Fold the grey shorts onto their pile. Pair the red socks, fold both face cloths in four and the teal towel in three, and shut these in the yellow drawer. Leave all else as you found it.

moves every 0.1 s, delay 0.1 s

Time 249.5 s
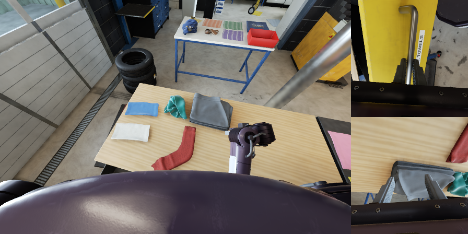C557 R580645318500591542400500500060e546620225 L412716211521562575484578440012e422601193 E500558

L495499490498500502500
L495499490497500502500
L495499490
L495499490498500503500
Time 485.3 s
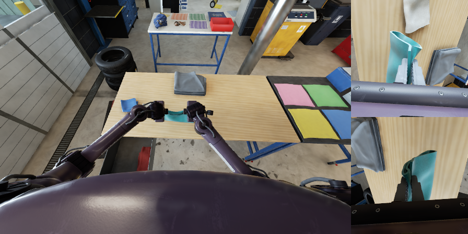C557 R524652357500583556500556417008e574619252 L481652357500583556500444583008e415608267 E500558

B509484543
B510482549
B511481555
B512479559
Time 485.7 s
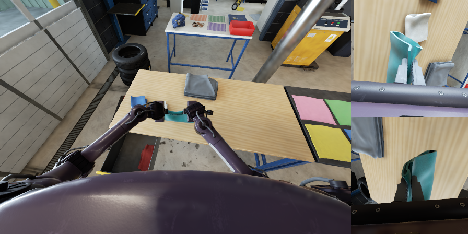C557 R524652357500583555500555417008e573619252 L480652357500583556500444583008e415608267 E500558

B513477564
B514475568
B515474572
B515473574
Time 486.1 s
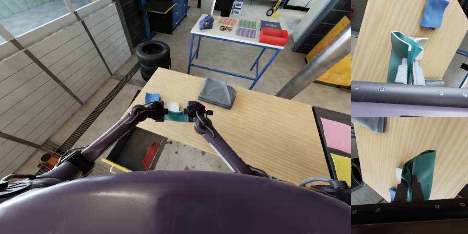C557 R524652357500583555500555417008e573619249 L480652357500583556500444583008e415608269 E500558

B516472577
B517472580
B517471581
B517471582
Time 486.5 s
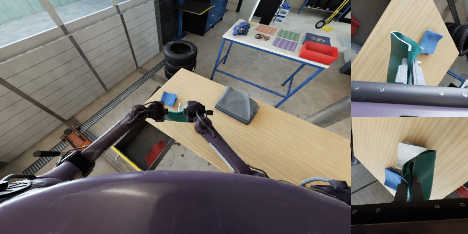C557 R524652357500583555500555417008e573619252 L480652357500583556500444583008e415608267 E500558

B517470582
B517470582
B517471582
B517472581
